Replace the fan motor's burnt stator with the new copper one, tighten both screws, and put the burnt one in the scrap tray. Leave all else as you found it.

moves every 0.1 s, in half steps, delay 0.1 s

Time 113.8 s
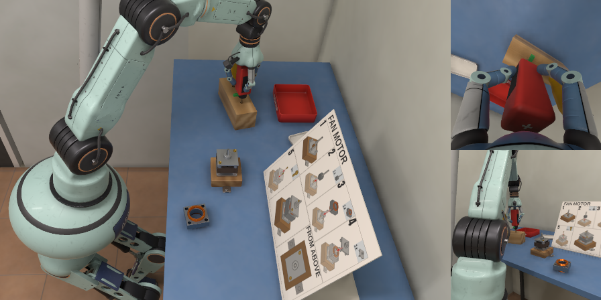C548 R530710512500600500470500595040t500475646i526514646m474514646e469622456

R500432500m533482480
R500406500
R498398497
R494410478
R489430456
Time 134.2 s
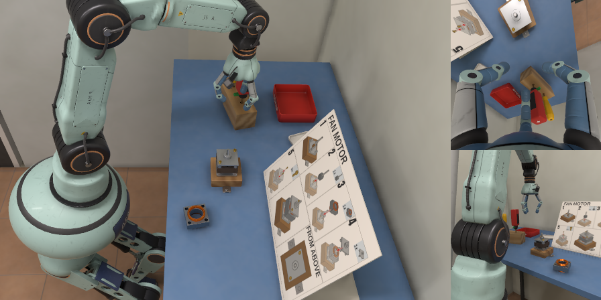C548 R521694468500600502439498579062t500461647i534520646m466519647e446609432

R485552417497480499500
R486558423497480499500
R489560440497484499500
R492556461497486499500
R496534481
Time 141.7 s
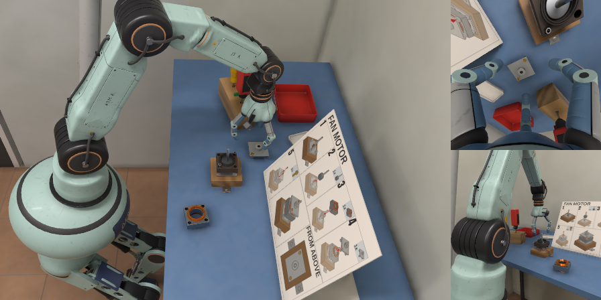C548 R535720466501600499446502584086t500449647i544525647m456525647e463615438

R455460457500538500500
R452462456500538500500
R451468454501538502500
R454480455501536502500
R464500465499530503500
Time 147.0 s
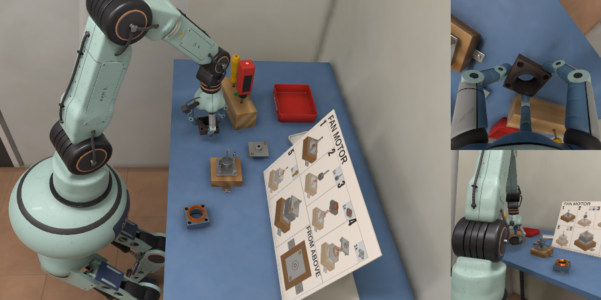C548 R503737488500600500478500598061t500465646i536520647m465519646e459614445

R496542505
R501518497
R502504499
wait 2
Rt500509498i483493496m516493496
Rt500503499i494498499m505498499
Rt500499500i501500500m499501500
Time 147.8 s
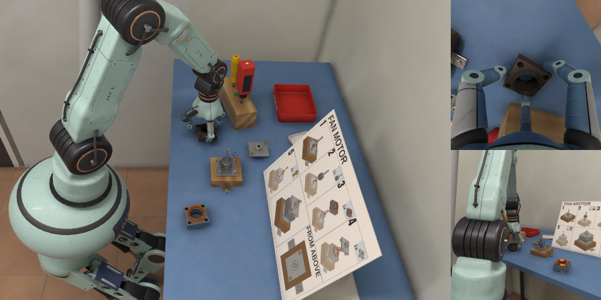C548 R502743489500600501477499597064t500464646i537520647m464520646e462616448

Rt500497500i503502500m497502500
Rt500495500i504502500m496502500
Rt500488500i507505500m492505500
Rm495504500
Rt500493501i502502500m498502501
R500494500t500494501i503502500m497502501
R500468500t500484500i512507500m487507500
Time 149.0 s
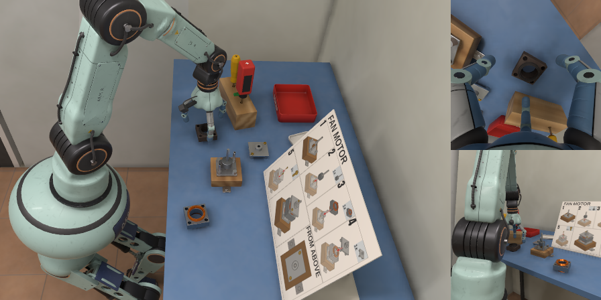C548 R501728482501600501477499597110t500437646i555531647m445531646e449610436

R483478397
R486484393
R489490391
R493494394
R496496392
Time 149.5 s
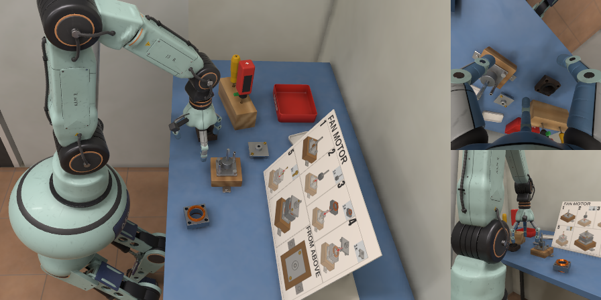C548 R496723454500600502477499597112t500436646i556532647m445532647e432607427

R498500391
R501504392
R503510392
R506516393
R508524397
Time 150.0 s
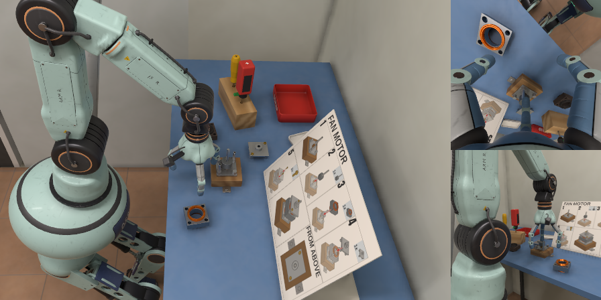C548 R496724425500600502477498597112t500436646i556532647m445532647e430607431

R508536417
R507542443496498500500
R504528470
R501510490
hold
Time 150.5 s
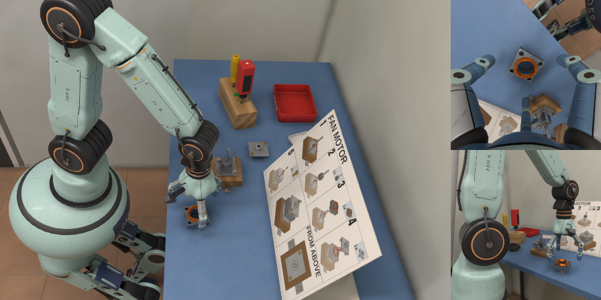C548 R497731409500600500476500597112t500436646i556532647m445532647e440608430

hold
R501530502
R500558504500498500500
R502556503
R501540502
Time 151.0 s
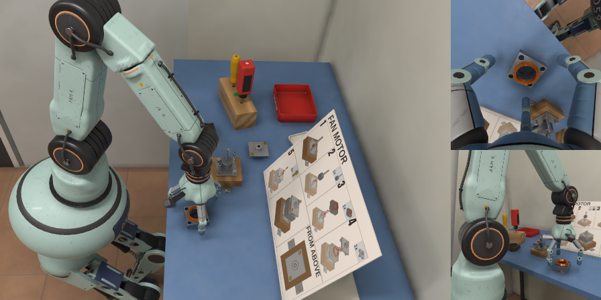C548 R497739409500600500475500597112t500436646i556532647m445532647e448610428

R498520501
R499506498
hold
R500500500
Rt500507501i496497500m505497500
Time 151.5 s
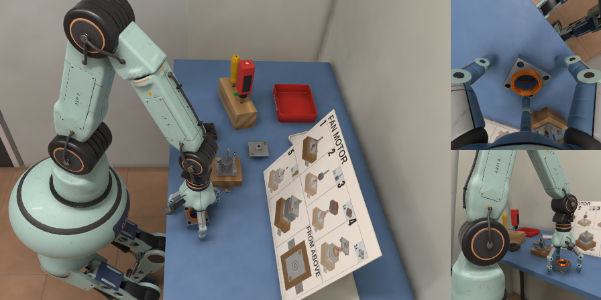C548 R497743409500600500476500597112t500436646i556532647m445532647e450610427

Rt500513501i490494500m510494500
Rt500512500m511494500
Ri490495500m511494500
Ri490495500m510494500
Rt500502500i490494500m510494500
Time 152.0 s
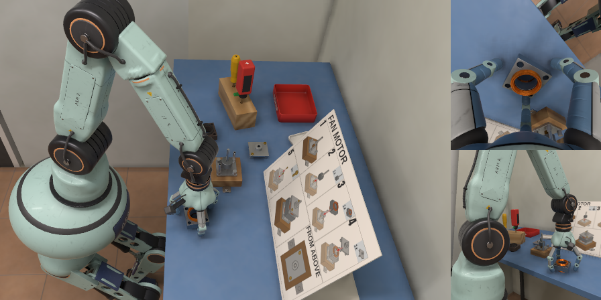C548 R497743410500600500476500597084t500449646i543525647m458524647e450610427

Rt500504500i490494500m510494500
Rt500511500i490494500m509495500
Rt500512500i499500500m500499500
Rt500512500m499501500
Rt500500499i494497499m506497499
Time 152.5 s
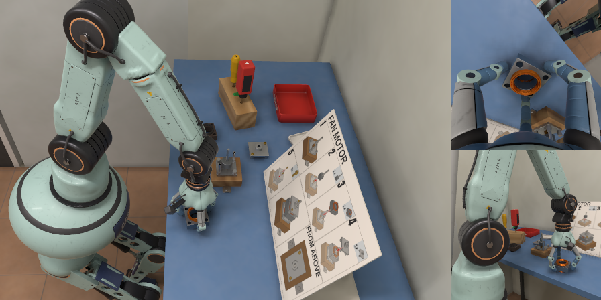C548 R497743410500600500475500597066t500462647i538521647m463520647e450610427

Rt500502499i486492497m514493497
Rt500507497i479488493m521488493
Rt500511497i478488493m522489493
Ri478491493
R500492500
R500482500
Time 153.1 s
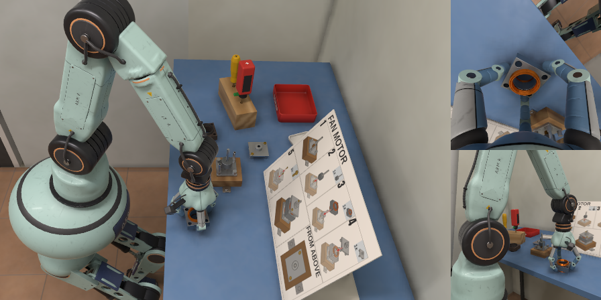C548 R497743410500600500476500597062t500462645i536518646m465517646e450610427

R500466500
R500456500
R500466500
hold
hold
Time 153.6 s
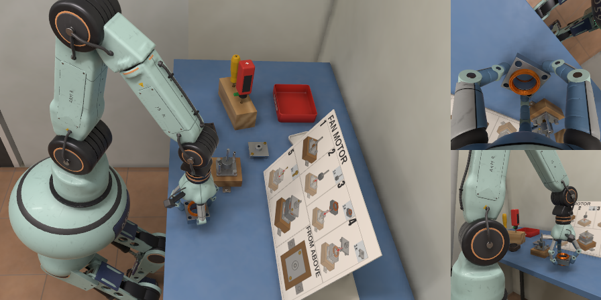C548 R497736410500600500476500597062t500462645i536518646m465517646e443609429

hold
R505472509500502500500
R510444522500506500500
R518434540500508500500
R527432556500508500500
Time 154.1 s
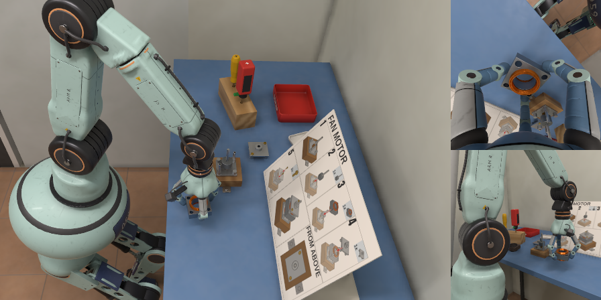C548 R499728413500600500478500598062t500462646i536518646m466517646e436607431

R534434568500508500500
R536442572502510499500i478492494m521493494
R537448578503510501500
R538452580503508501500
R539460581502508499500
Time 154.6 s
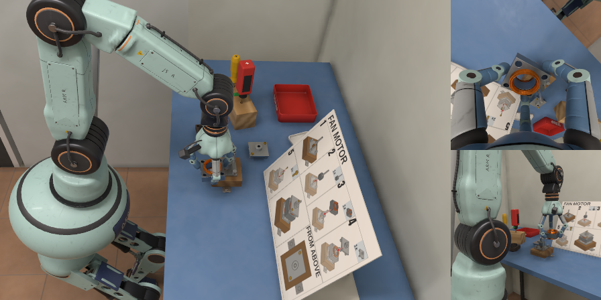C548 R508712432500600499487501599062t500462645i536518646m466517646e434607429

R539470581502510499500
R535492570503508501500
R527518551503506501500
R514542529
R503556510
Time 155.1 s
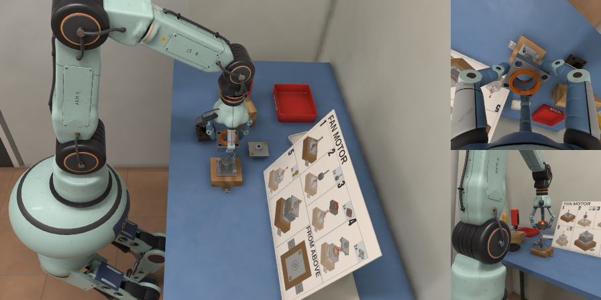C548 R518711450500600500494500600062t500462645i536518646m466517646e444609431

R500558500
R499550498500502500500
R499528498
hold
R500498500i478493494m522493494
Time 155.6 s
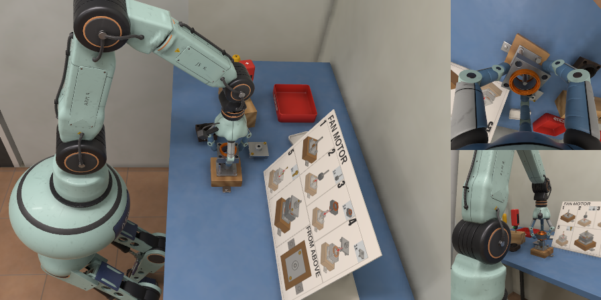C548 R518723450500600500495500600062t500462645i536518647m466517646e450610432

hold
hold
R500504500
R498508501499500498500
R498510501
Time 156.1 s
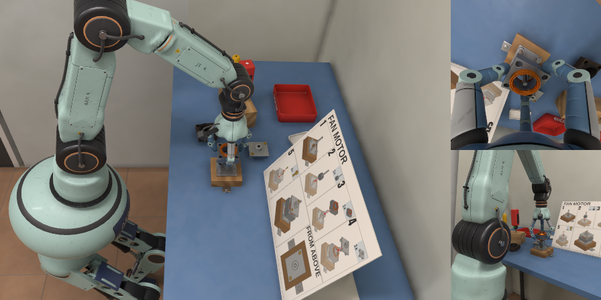C548 R518724450500600500495500600062t500462645i536518647m465518646e450610432

R500508500
R500506500
R500506500
R500504500
R500504500
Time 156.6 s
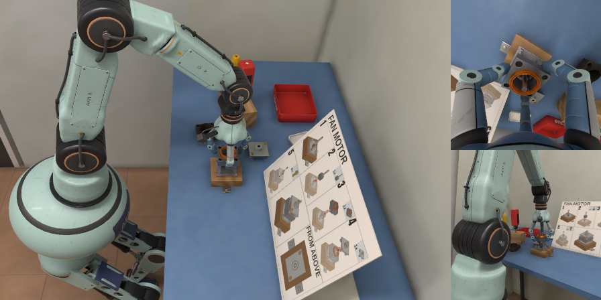C548 R518726450501600500495500600062t500463645i536519646m465518647e452611433

hold
Rt500508498i478492493m523493492
hold
hold
R500494500
R500488500
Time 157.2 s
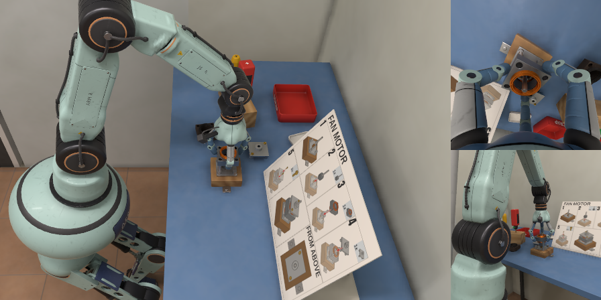C548 R518726450501600499495501600061t500463645i535519646m465518646e452611433

hold
hold
hold
R499498498502498499500
R499498498503498498500i477493494m523493493
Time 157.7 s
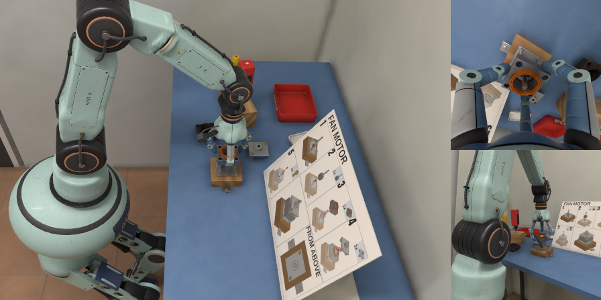C548 R518725450501600500495500600062t500463645i536519646m466518646e451610432

R499500498
R500504500
R500506500
R500504500
hold
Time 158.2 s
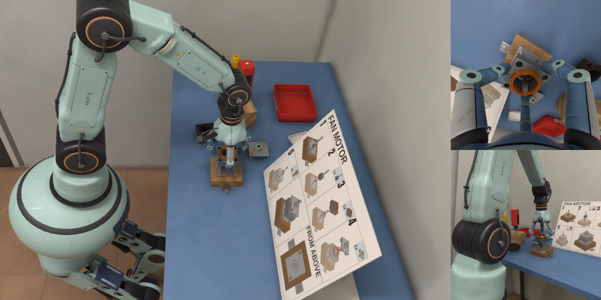C548 R518727450502600501494499600062t500463645i536519647m466518646e451611432

hold
hold
R500512500
R500528500
R500530500
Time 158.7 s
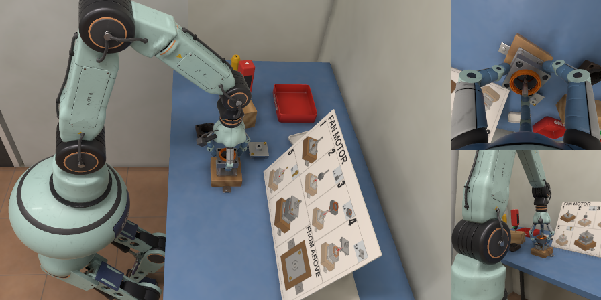C548 R518730450502600501494499600062t500463645i536519647m466518646e453611433

R500524500
R500512500i476493493
R500502500
hold
Rm523494493
R500502500t500506499i483494496m517494496
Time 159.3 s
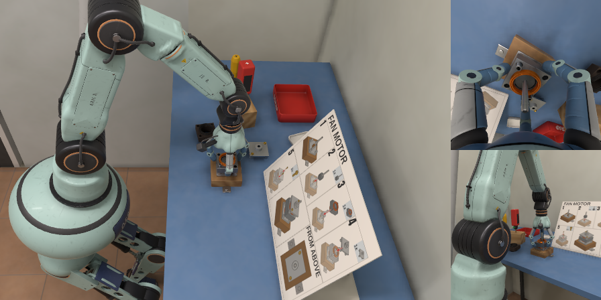C548 R518734450501600501494499600062t500462645i536519647m465518647e456612433

R500500500t500502500i494498499m506498499
R500498500t500499500i501501500m499500500
Rt500497500i503502500m498502500
Rt500495500i504503500m496503500
Rt500491501i506505500m494505500
Rt500493501i504504500
Ri502502500m497503500
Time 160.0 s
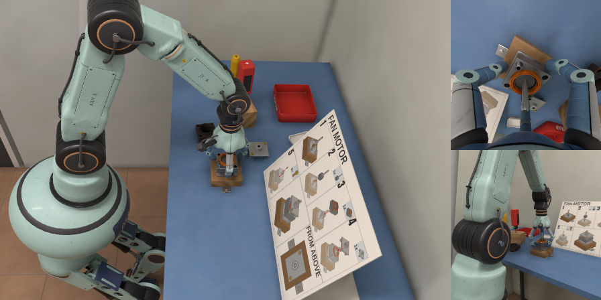C548 R518733450502600501494499600078t500454646i542523647m459523647e456612433

R500496500t500498500
R500472500
R500444500
R499420498
R501412502i499500500
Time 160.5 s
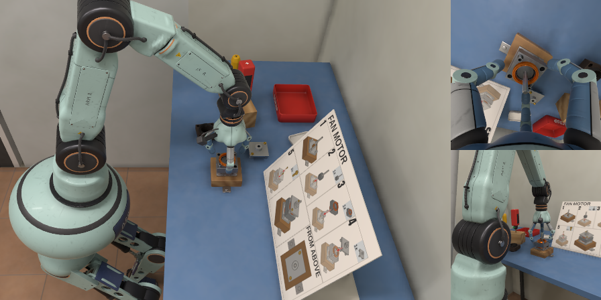C548 R518722450502600501494499600080t500452646i542524647m459524647e448610432

R508428509501504502500
R521452520499508503500
R543484540499512503500
R559512556499514503500
R565530562500516500500
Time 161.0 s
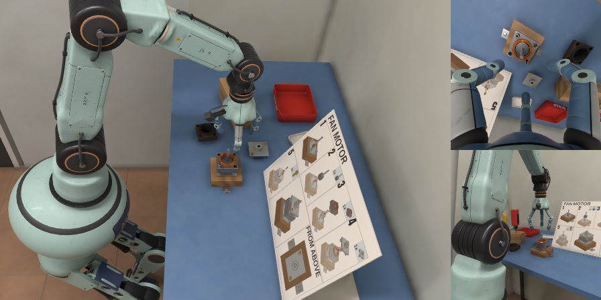C548 R526712458500600501503499600080t500452646i542524647m459524647e453611434

R563542563500516500500
R561552560500516500500
R558558554500518500500
R543558540502516499500
R525556525501512497500
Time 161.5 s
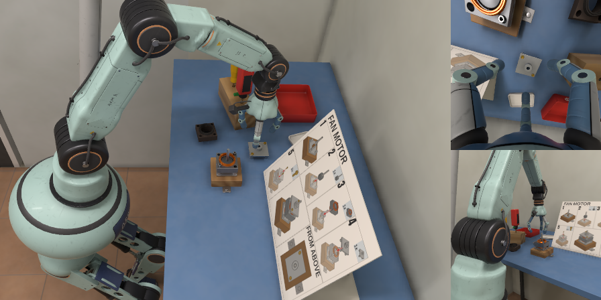C548 R542726472499600500518500598080t500452646i542524647m459524647e473621443

R511534512
R502510503500502500500
R500500500
hold
Rt500506500i495497500m505497500
R501504497t500512500i490494500m511494500
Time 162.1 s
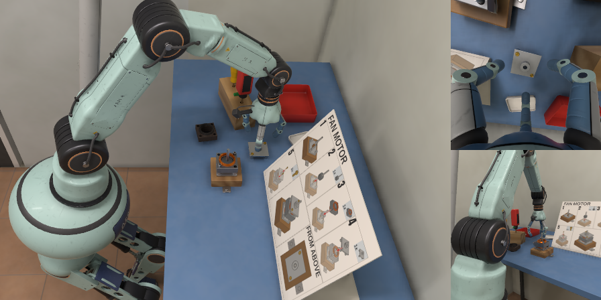C548 R543730474500600500521500598078t500453646i541524647m459523647e476623445

R501508497t500512500i490494500
R502508499t500512500i490494500m511494500
R500506500t500511500i489494500m511494500
R500504500500498500500t500511500i489494500m510494500
R500506500t500506498i491495497m509495497
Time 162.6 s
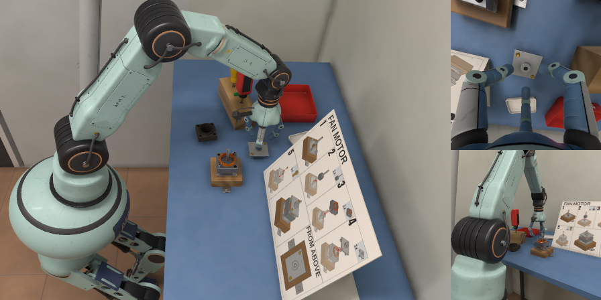C548 R544732474500600500520500598042t500472646i525515647m475514647e477624445

R500508500t500503500i496498500m504498500
R499510498t500507498i491495496m510494496
R499510498t500516495i481489491m519489491
R500512500t500502500i497498499m503498499
R500522500t500495502i506503503m493504503
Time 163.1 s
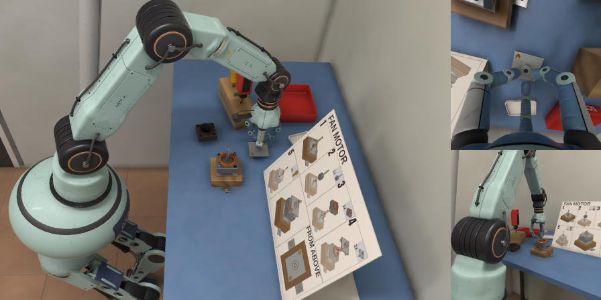C548 R543735474500600500520500598008t500485643i509505641m491505641e478625445

R500530500
R500526500
R502516499
hold
R500502500
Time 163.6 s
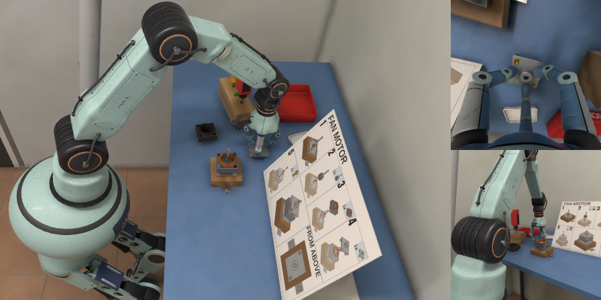C548 R544740473500600500520500598032t500476646i520512646m479512646e480627446

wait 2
Rt500504500i497498500m503498500
hold
Rt500504500m503498500
Rt500504500i497498500m504498500
Rt500504500i497498500
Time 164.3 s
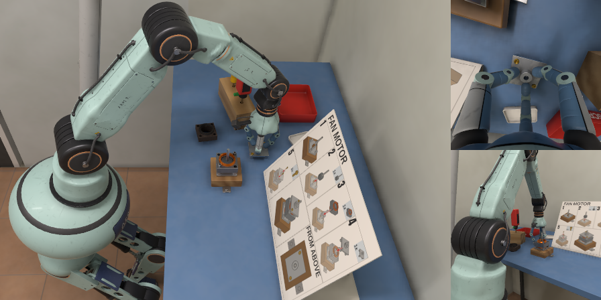C548 R544740474500600500520500598025t500480646i518510646m482510646e480627446

Rt500504500i497498500m504498500
Rt500504500i496498500m504498500
Rt500499500i500501500m504498500
Rt500502499i498499499m502499499
Rt500506497i492496496m507496496
Rt500508497i490494495m508495495
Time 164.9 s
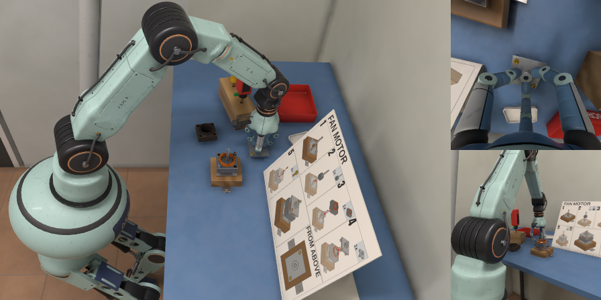C548 R544740474500600500520500598018t500483646i516509646m486508646e480627446

hold
R500496500
R500488500m508495496
R500474500
R500460500
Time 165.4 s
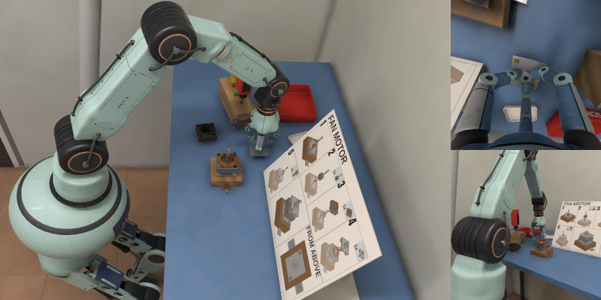C548 R544737473500600500520500598017t500484646i515508646m486508646e479626446

R500462500
Rt500508496i489494495m510494495
Rt500509496i488493494m511493494
R500500500t500510495i488492493m512493493
hold
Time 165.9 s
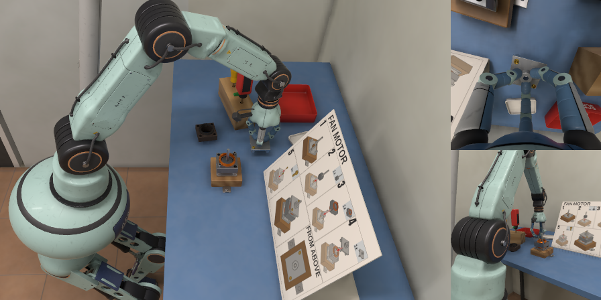C548 R544733474500600500520500598016t500484646i514508646m486508646e477624445

R495486496
R490462490
R477440479
R461430464
R450430452
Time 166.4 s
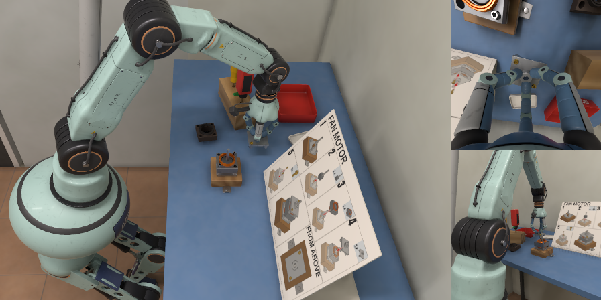C548 R538721469500600500520500598016t500484646i515508646m487508646e468618440

R445436448500500500500
R442442446
R439448440
R441464444
R450486452
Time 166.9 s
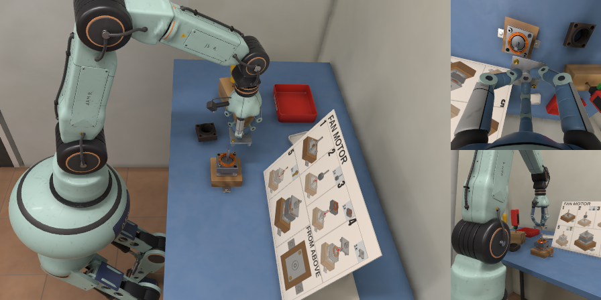C548 R522707454501600500520499598016t500484646i515508646m487508646e446609431

R465512467
R484536484
R495536496
R500518500
hold
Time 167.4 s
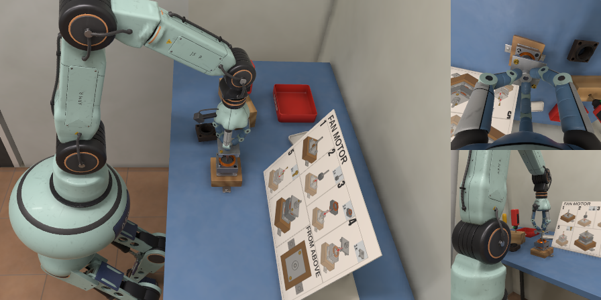C548 R517713450500600500520500598016t500484646i515508646m487508646e444609431

hold
hold
R499502498
R499504498497502499500
R499504498
R500504500500502500500i488493494m511492494
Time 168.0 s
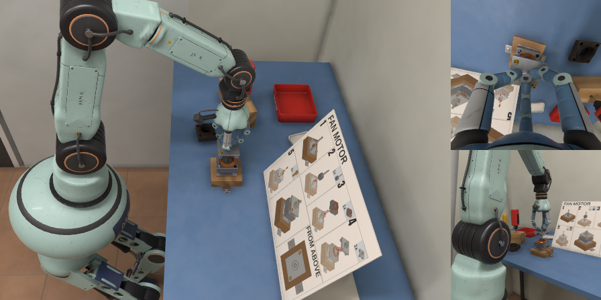C548 R517713449500600499521501598016t500484646i515508646m487508646e444609431

R500506500
R500508500
R500510500
R500508500
R500504500
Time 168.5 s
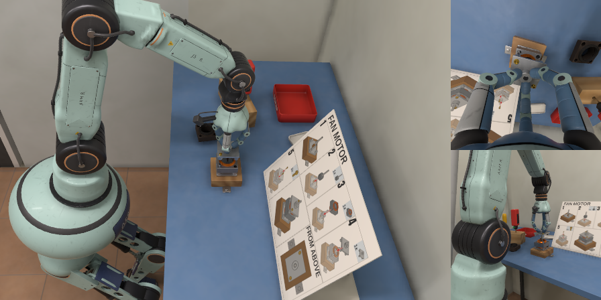C548 R517715449500600499522501598016t500484646i514508646m486508646e445609431

hold
hold
R500506500502496499500
R500514500502494499500
R500520500
